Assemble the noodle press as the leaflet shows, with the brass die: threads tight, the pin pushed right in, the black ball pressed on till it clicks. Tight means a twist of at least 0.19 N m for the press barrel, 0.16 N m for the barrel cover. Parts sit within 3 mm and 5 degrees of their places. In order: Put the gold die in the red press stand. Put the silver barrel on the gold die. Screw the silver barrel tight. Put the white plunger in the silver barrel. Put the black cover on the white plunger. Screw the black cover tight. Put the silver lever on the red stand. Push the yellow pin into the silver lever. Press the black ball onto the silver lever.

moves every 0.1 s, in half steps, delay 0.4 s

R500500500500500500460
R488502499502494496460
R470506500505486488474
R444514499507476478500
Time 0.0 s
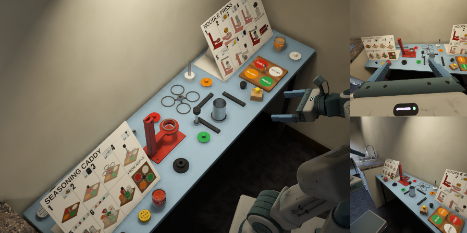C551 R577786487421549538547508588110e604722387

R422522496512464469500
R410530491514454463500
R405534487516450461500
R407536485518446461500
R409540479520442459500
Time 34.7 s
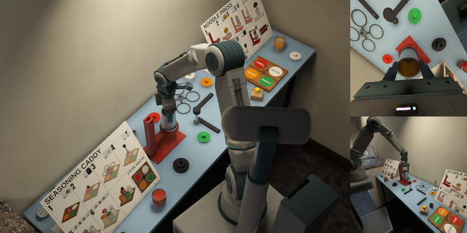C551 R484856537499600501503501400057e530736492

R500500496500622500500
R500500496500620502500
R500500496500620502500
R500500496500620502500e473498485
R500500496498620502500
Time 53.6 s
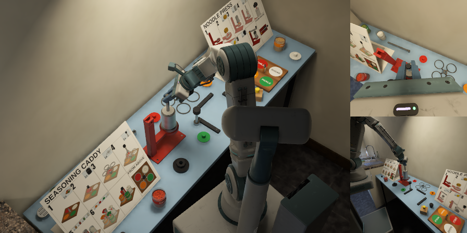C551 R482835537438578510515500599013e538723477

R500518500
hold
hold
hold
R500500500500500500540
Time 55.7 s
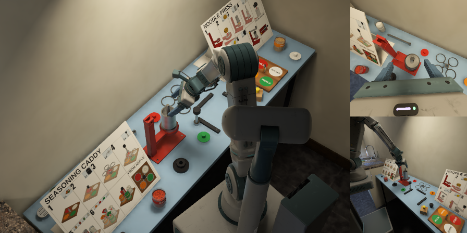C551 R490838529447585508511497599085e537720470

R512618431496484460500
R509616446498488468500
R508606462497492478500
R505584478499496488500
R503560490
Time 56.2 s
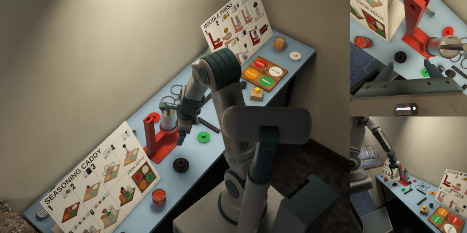C551 R495859507486599503493496600085e518725470

R500534496
R500514498500500500500
hold
hold
hold
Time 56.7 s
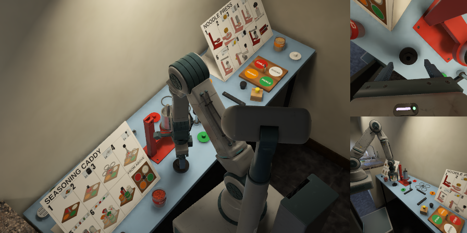C551 R496881500499600501488499599085e505738481

R500516502
R500534502
R500548502
R498548500
R500542500
R500532500
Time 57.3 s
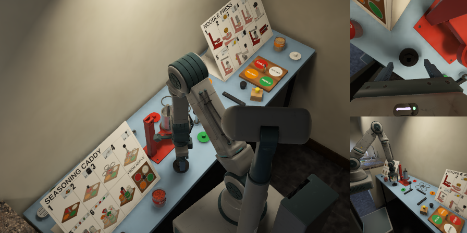C551 R496884500499600501488499599085e504740484

R500516500
hold
hold
hold
hold
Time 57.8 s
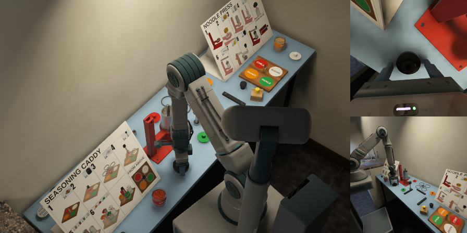C551 R496894500499600501488499599085e503748492

R500500500500500500472
hold
hold
hold
R500490500
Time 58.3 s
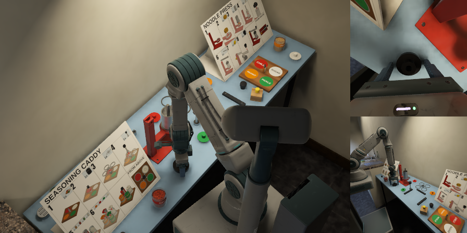C551 R496894500499600501488499599080e503748492

R500474502
R502458500500498500500
R502452498500494500500
R508452496500480500500
R514454497500458500500
R520452497500434498500
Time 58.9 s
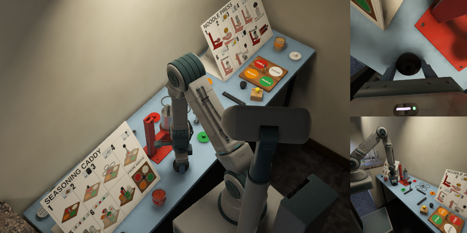C551 R496892500499600501488499599066e503746490

R522448497500416498500
R520446499500408500500
R520448501500406500500
R518450505500404500500e557464479
R514450507498404498500e559468481
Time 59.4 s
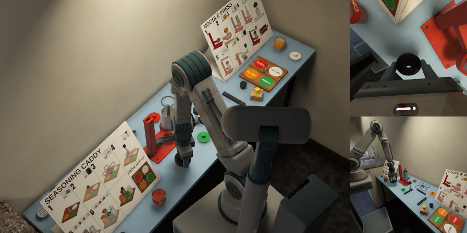C551 R499879500499600501455499589066e509734479

R511450511498406498500
R509452513500406500500
R505454512500406500500
R503454516500404500500
R499454518500404500500
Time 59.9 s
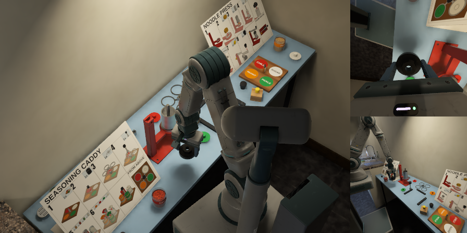C551 R503866501500600501403499526066e524725474

R499456520500404500500
R497456520500404500500
R493458524500404500500
R491460526498404500500
R489460527500404500500
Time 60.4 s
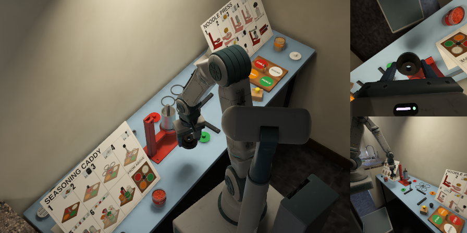C551 R504854504499600501416500446066e536720469

R486460529500404500500
R486462531500404500500
R482466533500404500500
R480468535500404500500e525508523
R478468537500404500500
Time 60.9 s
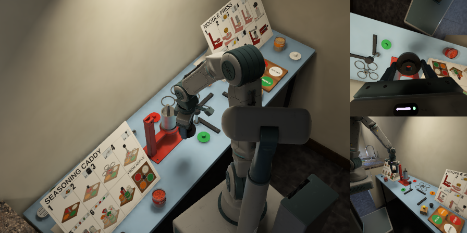C551 R502844511500600501484501401066e543719468

R476470541500404500500
R474474543500404500500
R470478542500404500500
R468482544500404500500
R463490548500406500500
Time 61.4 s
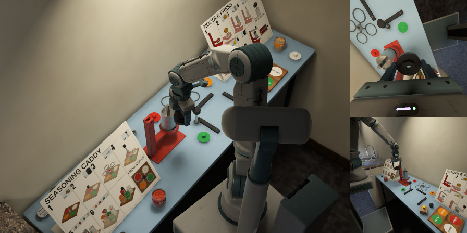C551 R498836518500600501555501417066e547720472

R463504548500412502500
R464520544500422502500
R474530535500442500500
R483534521502468500500
R494528508502486500500
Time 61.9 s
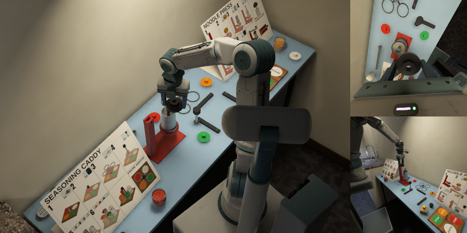C551 R489830531500600501600500493066e551729487

R498514500
hold
hold
hold
R502502500
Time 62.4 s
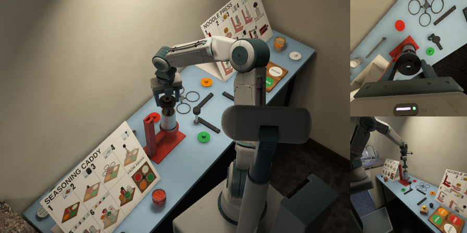C551 R484837537500600502596500529066e550736496

R502504500
R502514500
R500524500
R500534500
R498536502
R500536500
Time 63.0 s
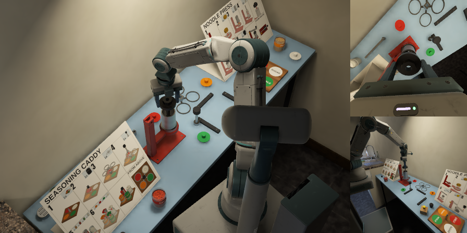C551 R484838537499600502596500529066e550736496

R500534500
R500526500
R500520500
R500510500
hold
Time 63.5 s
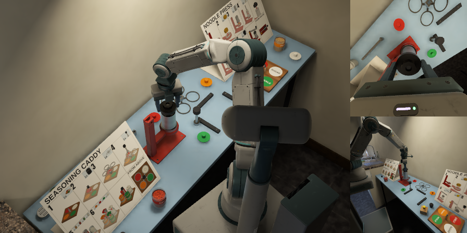C551 R484846537499600501596500529066e548740500

hold
R500502500500546500500
R500502500500594500500e477484485
R500502500500620500500
R500502500500620500500
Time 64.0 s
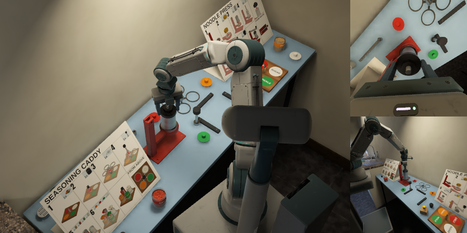C551 R484850537499600501596500528066e548741501

R500502500500620500500
R500502500500620500500
R500502500500620500500
R498502500500620500500
R498502500502622500500
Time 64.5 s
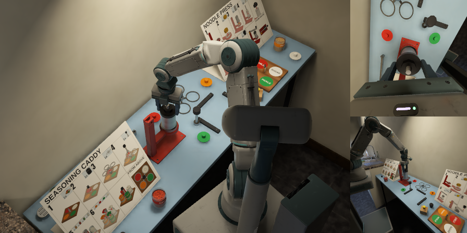C551 R484850537499600501586501449066e540736496

R498502500502622500500
R498502500500620500500
R500502502500620500500
R500502502500620500500
R500502502500620500500
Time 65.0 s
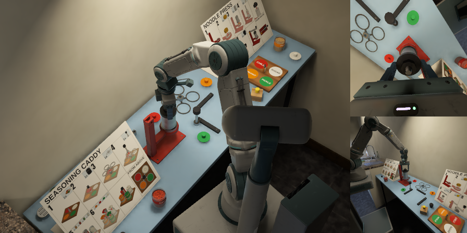C551 R484850537499600501499501400066e531733490

R498502502500620500500
R498502502500620500500
R498502502500620500500e473500483
R500502502502620500500
R500502502502620500500
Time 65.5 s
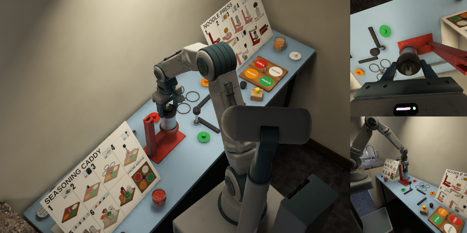C551 R484850536499600501413500451066e522731484

R500502502500620500500
R500502502500620502500
R500502502500620502500
R500502502500620500500
R500502500500620500500
